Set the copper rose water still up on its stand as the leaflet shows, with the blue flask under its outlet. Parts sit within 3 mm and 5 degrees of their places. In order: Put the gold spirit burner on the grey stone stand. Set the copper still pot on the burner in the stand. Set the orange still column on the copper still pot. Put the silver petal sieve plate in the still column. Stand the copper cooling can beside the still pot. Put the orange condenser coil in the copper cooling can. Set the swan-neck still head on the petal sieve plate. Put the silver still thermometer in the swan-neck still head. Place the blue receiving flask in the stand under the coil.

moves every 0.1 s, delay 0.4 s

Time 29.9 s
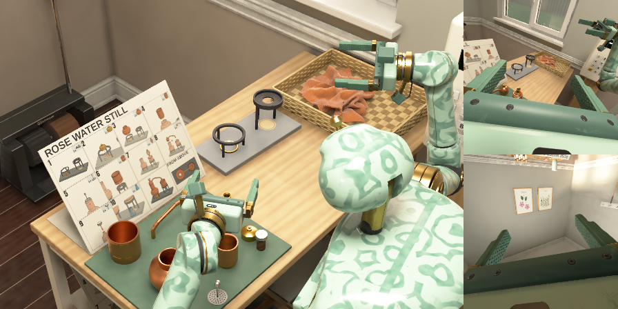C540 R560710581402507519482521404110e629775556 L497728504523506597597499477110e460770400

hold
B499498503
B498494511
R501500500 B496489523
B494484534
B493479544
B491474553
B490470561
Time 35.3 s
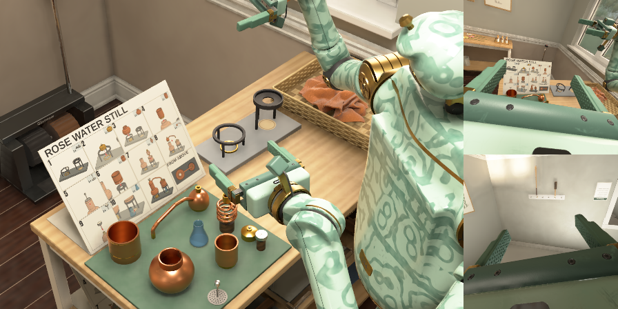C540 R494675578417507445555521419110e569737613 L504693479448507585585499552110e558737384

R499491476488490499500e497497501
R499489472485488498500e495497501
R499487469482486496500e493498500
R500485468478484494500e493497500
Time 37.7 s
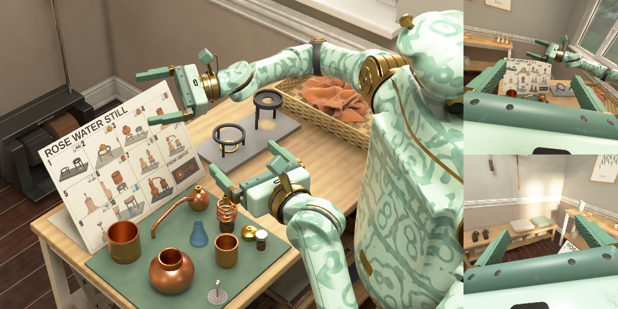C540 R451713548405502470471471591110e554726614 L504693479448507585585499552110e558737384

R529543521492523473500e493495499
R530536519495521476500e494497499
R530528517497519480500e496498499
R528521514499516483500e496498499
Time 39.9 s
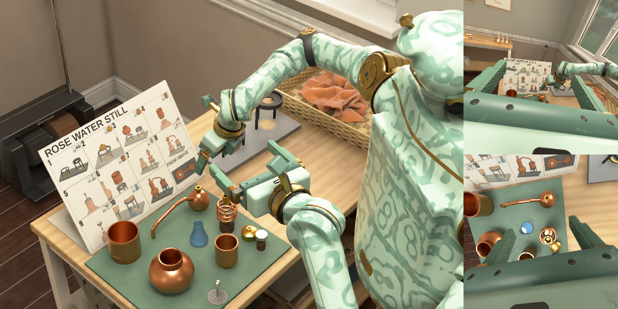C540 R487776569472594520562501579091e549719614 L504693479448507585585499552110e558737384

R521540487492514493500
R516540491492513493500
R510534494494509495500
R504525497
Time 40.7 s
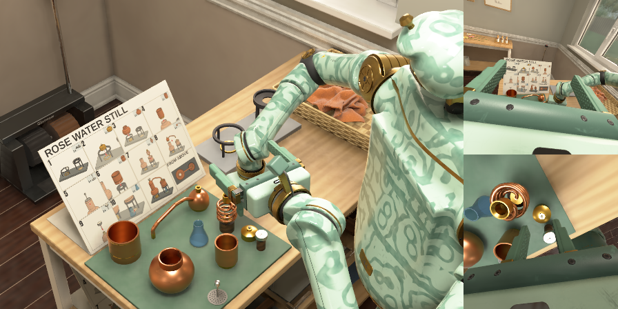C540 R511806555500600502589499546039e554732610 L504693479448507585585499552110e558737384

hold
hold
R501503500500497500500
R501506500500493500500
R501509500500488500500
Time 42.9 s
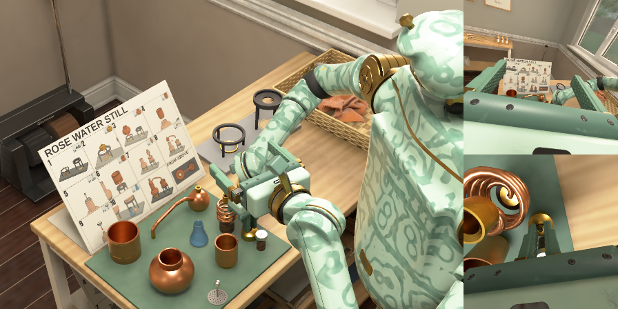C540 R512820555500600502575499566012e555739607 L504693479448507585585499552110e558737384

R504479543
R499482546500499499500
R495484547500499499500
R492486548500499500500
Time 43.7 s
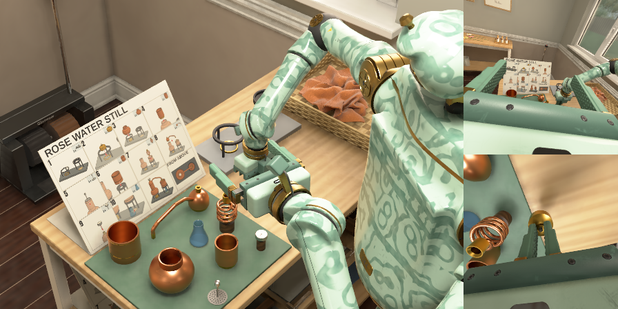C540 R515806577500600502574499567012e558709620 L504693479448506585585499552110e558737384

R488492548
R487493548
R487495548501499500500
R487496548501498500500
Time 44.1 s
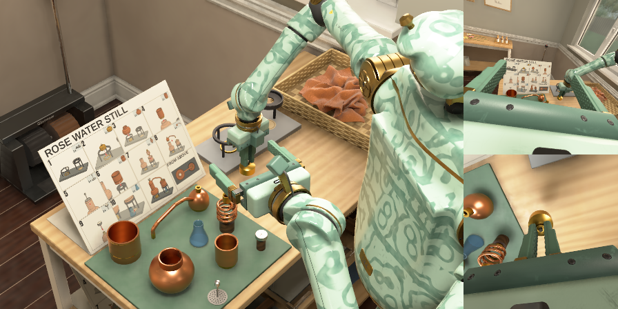C540 R511801599500600501573499568012e557694621 L504693479448507585585499552110e558737384

R487497547
R487500544
R491504534
R494507523
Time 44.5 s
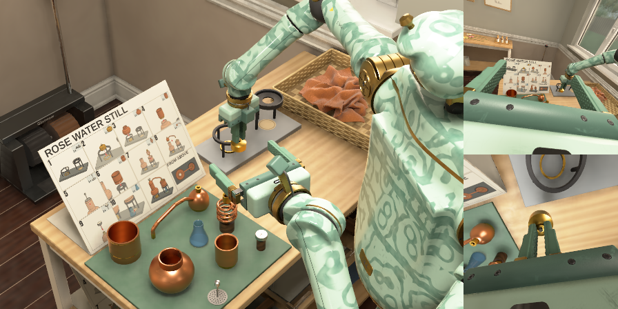C540 R504798622500600502572499570012e558694621 L504693479448507585585499552110e558737384

R497505511
hold
hold
R500499500500499500500
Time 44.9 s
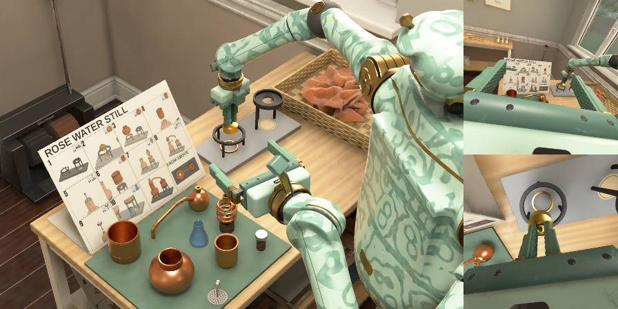C540 R499798641500600501571499571012e557705620 L504693479448507585585499552110e558737384

hold
hold
R501504499499500500500
R502509499499500499500
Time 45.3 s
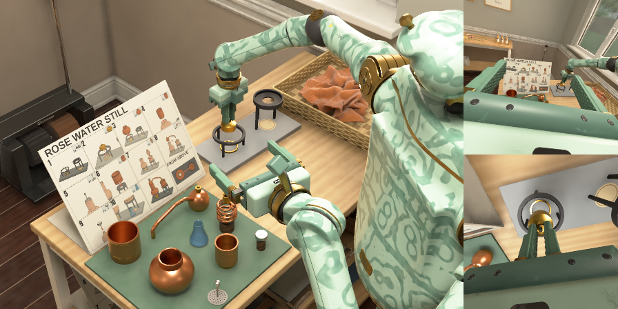C540 R498800643500600502571498571012e557709619 L504693479448507585585499552110e558737384

R501512500499500499500
R500514500
R500518499
R501522500
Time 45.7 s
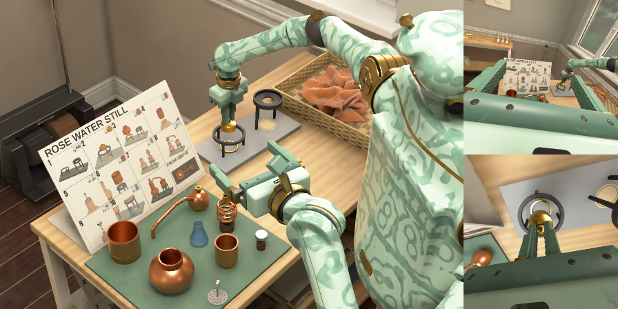C540 R498800644500600502570499571012e556710619 L504693479448507585585499552110e558737384

R501522500500500500500
R500519500
R500514500
R500510500
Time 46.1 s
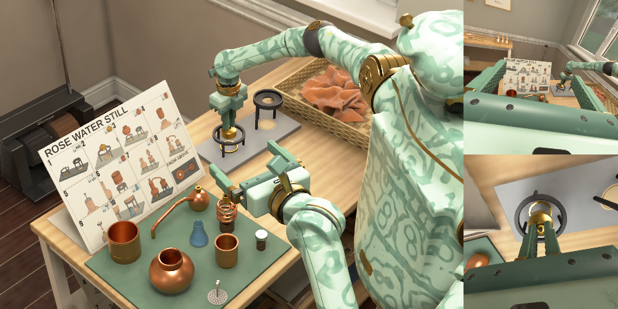C540 R498807643501600500570499571012e555717617 L504693479448507585585499552110e558737384

R500508500
R501507499
hold
R501502500
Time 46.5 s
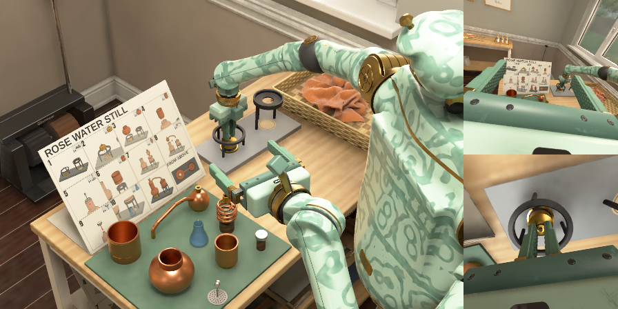C540 R498816643501600500570499571012e553725614 L504693479448507585585499552110e558737384

hold
hold
R500503500500500500511
hold
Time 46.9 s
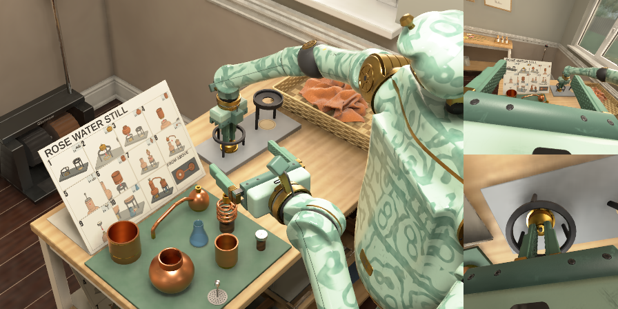C540 R498818643501600500570499571012e552727612 L504693479448506585585499552110e558737384

hold
R501500500
R501495501
R500485501
R499475498500499500500
R499470494500498500500
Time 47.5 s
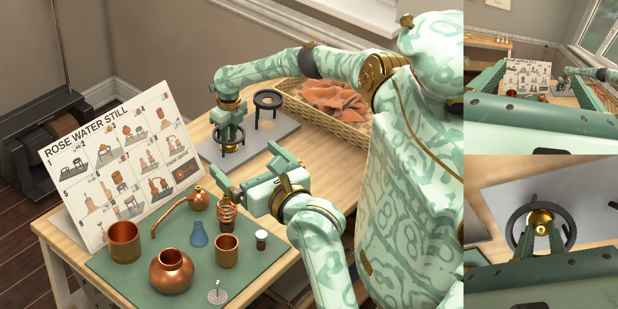C540 R498819643501600500570499571023e552728612 L504693479448507585585499552110e558737384

R496472483500494502500
R492480467500488504500
R490487456500484504508
R488490452500483504500
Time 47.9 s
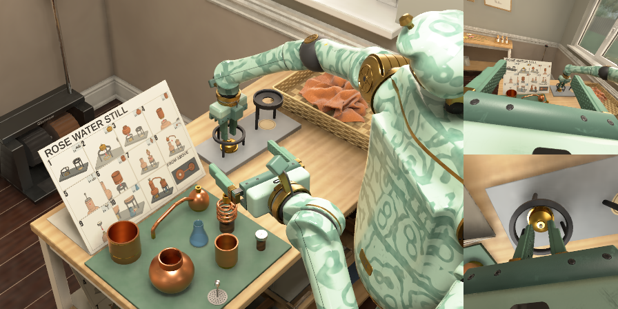C540 R498815643501600500570499571023e554722615 L504693479448507585585499552110e558737384

R487492451499483505508
R488493452499483505500
R488493452500483505507
R487494452500483505500
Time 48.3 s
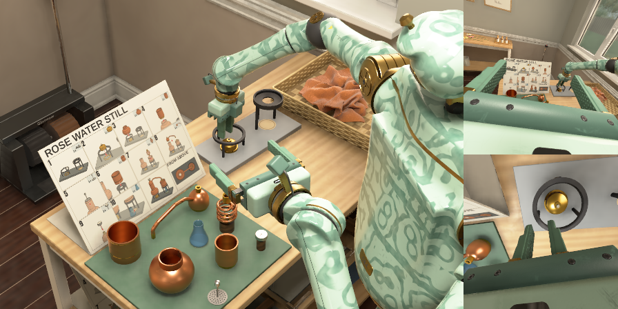C540 R496805633497600501560501580024e557710619 L504693479448506585585499552110e558737384

R487495451500483505507
R488495451500483505500
R488495451500483505508
R487496452500483505500
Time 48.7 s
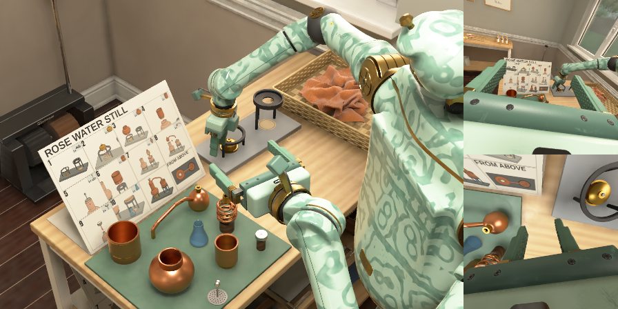C540 R490801612490599500537504593046e557708620 L504693479448507585585499552110e558737384

R487496452500484505507
R488496451500484504500
R488497451500483505507
R488497451500483505500
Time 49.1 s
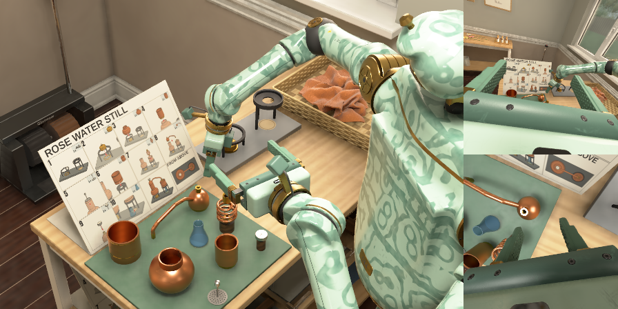C540 R484799588482598496509506599061e555715617 L504693479448507585585499552110e558737384

R488498451500483505507
R488498451500483505500
R488498452500484505500
R488499452500484505500
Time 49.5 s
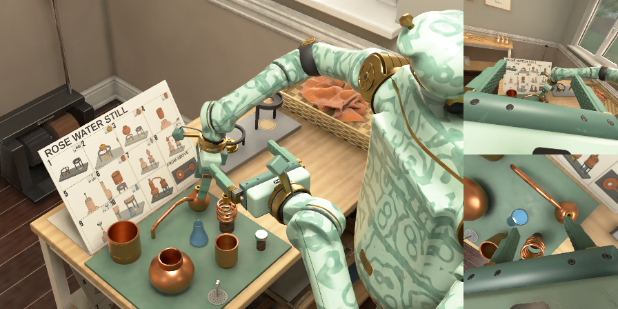C540 R480797569478597491486506599075e550727611 L504693479448507585585499552110e558737384

R488500452500485505500
R488501452500488504500
R489503459500493502500
R491506470500497501500
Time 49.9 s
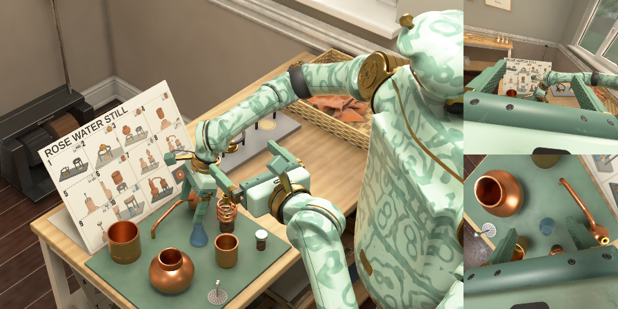C540 R474796545473595484458503591082e543737601 L504693479448507585585499552110e558737384

R495506482
R498502493
hold
hold
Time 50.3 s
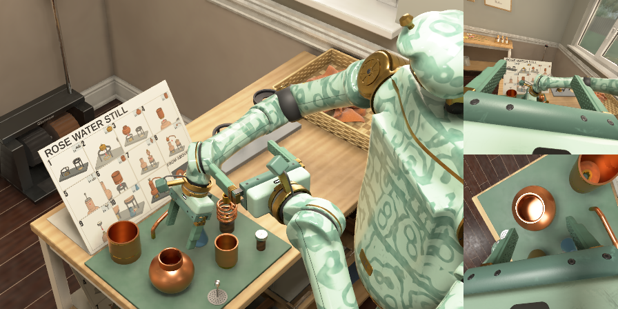C540 R469797525472594480442500582082e535745588 L504693479448507585585499552110e558737384

R501500500
hold
R500501500
R497506498
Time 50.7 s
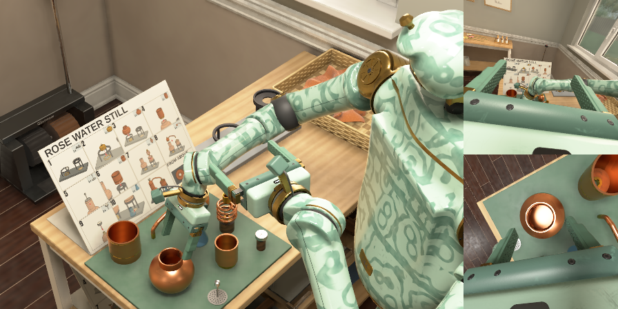C540 R467799520471594479442500581082e533746584 L504693479448507585585499552110e558737384

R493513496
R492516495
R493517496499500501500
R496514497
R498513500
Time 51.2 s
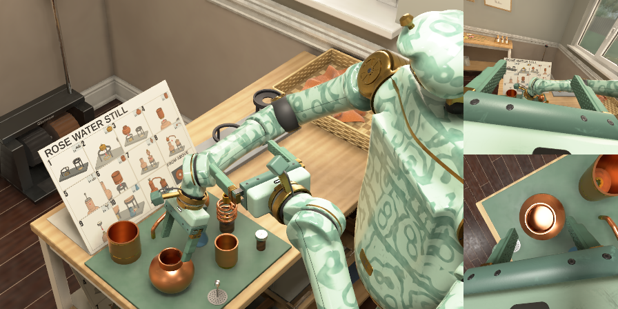C540 R467800520471594479442500581082e533747583 L504693479448507585585499552110e558737384

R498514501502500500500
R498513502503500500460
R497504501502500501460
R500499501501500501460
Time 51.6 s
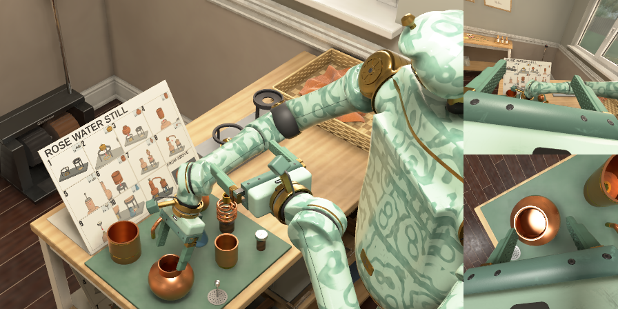C540 R464805517471593477442502581083e533749579 L505692479448506585585499552110e558737384

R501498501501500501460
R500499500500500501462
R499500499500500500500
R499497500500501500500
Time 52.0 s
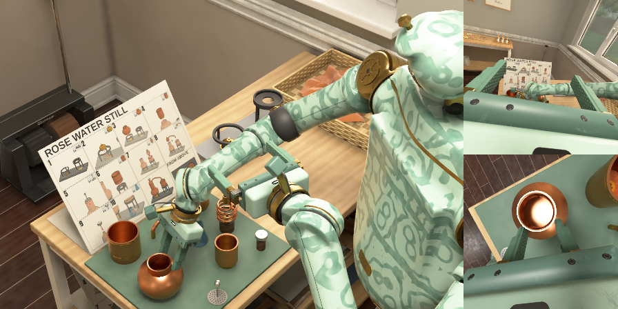C540 R463809518471593478441501581038e533750578 L504693479448507585585499552110e558737384

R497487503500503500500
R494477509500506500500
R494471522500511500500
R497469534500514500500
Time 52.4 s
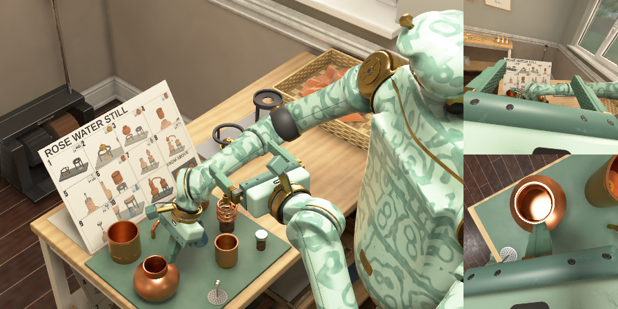C540 R463809518471593479441500581000e533750578 L504693479448507585585499552110e558737384

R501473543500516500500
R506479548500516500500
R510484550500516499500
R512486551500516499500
